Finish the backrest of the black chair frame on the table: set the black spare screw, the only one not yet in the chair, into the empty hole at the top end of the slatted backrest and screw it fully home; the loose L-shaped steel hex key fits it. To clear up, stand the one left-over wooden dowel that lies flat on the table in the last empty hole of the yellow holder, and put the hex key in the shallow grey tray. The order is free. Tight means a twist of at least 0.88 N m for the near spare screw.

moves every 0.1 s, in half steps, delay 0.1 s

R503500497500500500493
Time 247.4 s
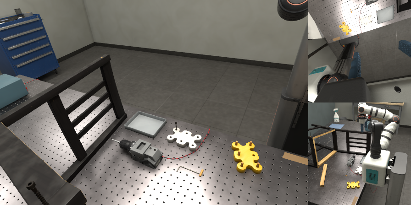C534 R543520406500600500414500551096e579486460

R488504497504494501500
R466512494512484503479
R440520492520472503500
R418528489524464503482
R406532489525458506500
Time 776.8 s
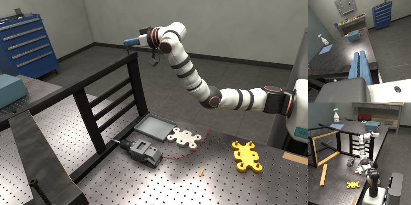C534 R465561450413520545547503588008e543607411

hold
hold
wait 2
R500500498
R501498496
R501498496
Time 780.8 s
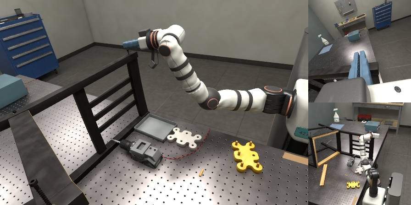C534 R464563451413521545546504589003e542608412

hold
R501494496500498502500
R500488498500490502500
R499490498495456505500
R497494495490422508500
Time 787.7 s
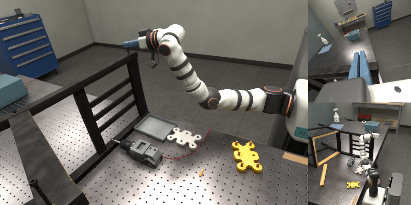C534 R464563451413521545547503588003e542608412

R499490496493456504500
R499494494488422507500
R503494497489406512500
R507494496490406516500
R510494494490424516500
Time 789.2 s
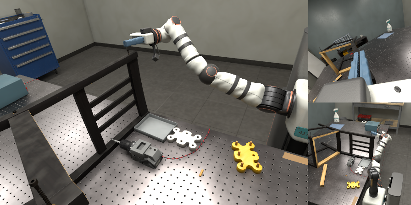C534 R464562449423493437437515576003e548598440

R505500497500502500500
hold
hold
hold
R502502499500502500500
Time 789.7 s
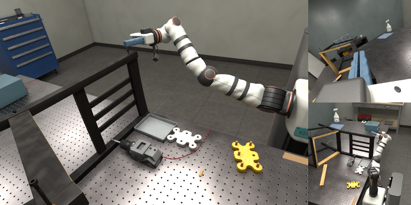C534 R465562449422493438437515577003e547600439

R502504499500504500500
R502504499502504500500
R505502497502504499500
R506502499503506497500
R504502499503504497500
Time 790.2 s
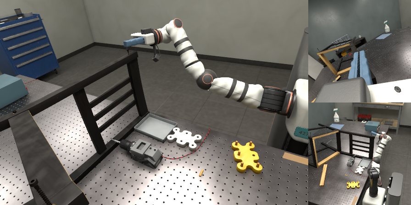C534 R465562450420493440440515579003e545605440

R503504497503504495500
R503504497506504493500
R503502497505502495500
hold
hold
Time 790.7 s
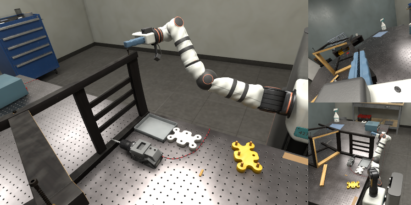C534 R465562450418499443444515581003e545603438

R501502496503500497500
R501504496506502493500
R499506496507504489500
R499506496507508489500
R499506498507518489500
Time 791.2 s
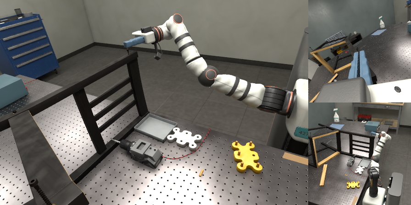C534 R465563449417505445446515583003e547597436

R499506498507528487500
R498506500509540490500
R498506500508548492500
R498506500508554494500
R498506500508564492500
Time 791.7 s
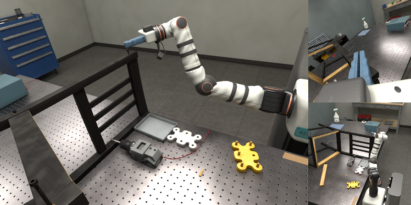C534 R464563450405514473474513596003e543608432

R498506501509578490500
R497508503509584490500
R499508504510584490500
R501508502510576492500
R501508502508566492500
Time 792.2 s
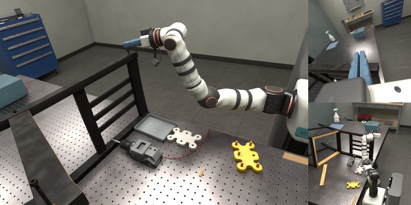C534 R464563451414521547549503587003e543608410

R501506502506556493500
R500504498503536495500
R500504498500512498500
R500506498498488501500
R501506496497472503500
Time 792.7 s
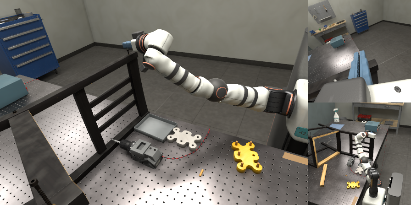C534 R464563452434522572574498568003e546599408

R501504496497466503500
R501504496498470501500
R501504496498474501500
R501504496498478501500
R501504496498488500500
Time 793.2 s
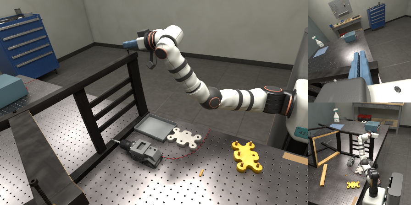C534 R464563451416520550551503586003e542609411

R501504496499496498500
hold
hold
R501496496500498498500
R501490496498490500500
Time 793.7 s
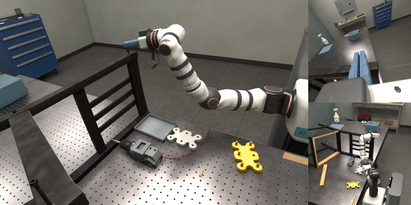C534 R464563451413520545546503589003e542609412

R499490496493456504500
R499494494488420507500
R503494497489408512500
R507494497490408516500
R510494494490422516500
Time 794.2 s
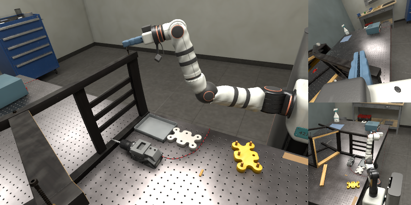C534 R463562450402517489491512599003e542607428

R512494494490448516500
R509494496490466516500
R504498499489470514500
R504500501489470514500
R504500501491470514500
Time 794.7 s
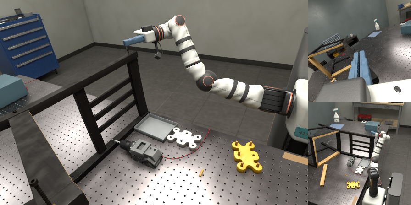C534 R464561449414502449450516585003e545602436

R504500499493480511500
R507500496497496503500
R505504495
hold
hold
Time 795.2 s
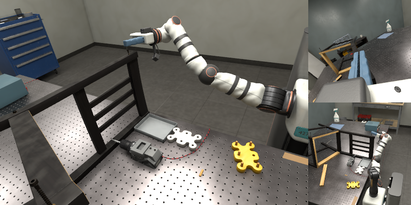C534 R465561450422493438437516576003e547599439

hold
R503500497502500500500
R503502497
R503504497500504500500
R503506497500506500500
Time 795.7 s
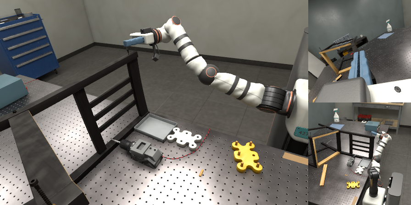C534 R465562450422493438437515577003e546601439

R505504497502504500500
R505504497502504499500
R504504499503504497500
R504504499503504495500
R503506497504504493500
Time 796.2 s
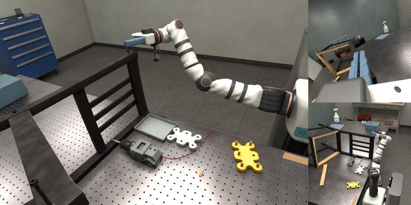C534 R465562450419494442442515580003e545606440

R501506496506502491500
hold
R503500497
hold
hold
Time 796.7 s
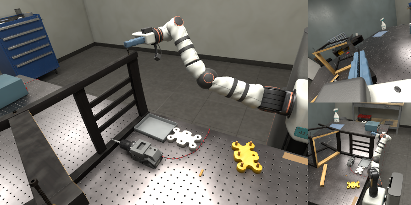C534 R465562450418499443443515581003e546602438

R501502496503502497500
R501504496506504493500
R499506496506504491500
R499506496507506489500
R499506496507516487500
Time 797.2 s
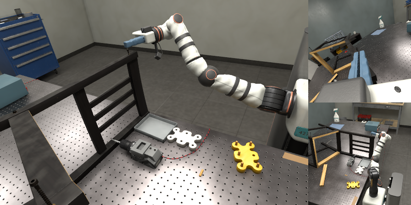C534 R465563450416505445446515583003e547599436

R499506498507528487500
R498506500509540490500
R498506500508550492500
R498506500508554494500
R498506500508564492500
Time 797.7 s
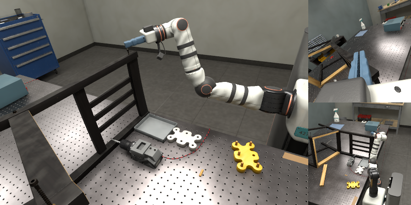C534 R464563450403515482484512598003e542611431

R498506501509578490500
R497508503509586490500
R499508504509584490500
R501508502509576490500
R501508502508564492500
